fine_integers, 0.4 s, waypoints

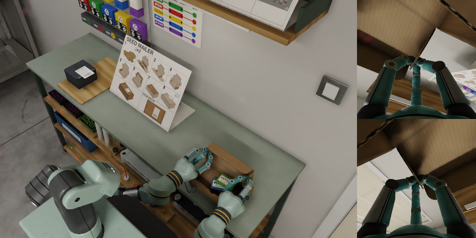R 556 -106 139, 100 7 5, -8 50 86, 0, tips 0 -7 145, 9 5 148, -6 1 144. L 557 77 139, 99 -9 5, 9 50 -86, 0, tips 0 4 146, 9 -6 146, -6 -3 146. Base. Camera -70 -348 1106, 51 46 -72, 67 -74 0
55598,-10615,13905,7388,14030,8819,0,0,-673,14549,860,450,14758,-583,93,14402,55701,7734,13917,-7285,14088,-8935,0,0,419,14593,945,-585,14591,-584,-302,14564,0,0,0

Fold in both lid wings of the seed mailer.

53880,-9476,12905,7194,14106,9144,4050,0,2061,12542,-2930,-1703,11039,2556,-1524,11325,54257,7092,12917,-7121,14259,-9201,3986,0,-2473,12376,-2309,1394,11515,2730,1588,11232,-14,-33,-1
